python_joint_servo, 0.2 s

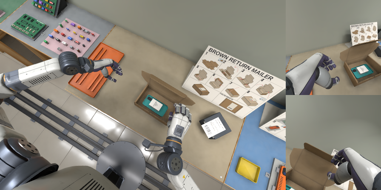R joints 26 37 -61 131 -27 -61 76, 493 -31 1043, 61 33 -72, 74 8 66, 31, tips 15 24 124, 21 69 125, 4 70 125, -13 71 121, -27 72 109. L joints -10 72 -1 120 74 -40 42, 471 292 1015, 3 -57 -82, -100 -6 0, 31, tips 15 -24 125, 21 -69 125, 4 -70 126, -13 -71 121, -28 -73 109. Torso joints 789. Base. Camera 303 17 1645, 26 17 -95, 60 -80 2
right.servo_j([0.449, 0.639, -1.072, 2.289, -0.463, -1.059, 1.333])
right.gripper.move(0.031)
right.move_thumb(0.015, 0.024, 0.124)
right.move_index(0.021, 0.069, 0.125)
right.move_middle(0.004, 0.070, 0.125)
right.move_ring(-0.013, 0.071, 0.121)
right.move_little(-0.027, 0.072, 0.109)
left.servo_j([-0.180, 1.253, -0.025, 2.099, 1.290, -0.702, 0.732])
left.gripper.move(0.031)
left.move_thumb(0.015, -0.024, 0.125)
left.move_index(0.021, -0.069, 0.125)
left.move_middle(0.004, -0.070, 0.126)
left.move_ring(-0.013, -0.071, 0.121)
left.move_little(-0.028, -0.073, 0.109)
torso.move(0.789)
base.move(0.000, 0.000, 0.000)

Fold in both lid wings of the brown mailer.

right.servo_j([0.497, 0.762, -0.998, 2.326, -0.169, -1.028, 1.359])
right.move_thumb(0.015, 0.023, 0.124)
right.move_index(0.021, 0.070, 0.125)
right.move_ring(-0.013, 0.070, 0.121)
left.servo_j([-0.177, 1.253, -0.026, 2.099, 1.289, -0.704, 0.734])
left.move_index(0.021, -0.070, 0.125)
left.move_middle(0.004, -0.071, 0.126)
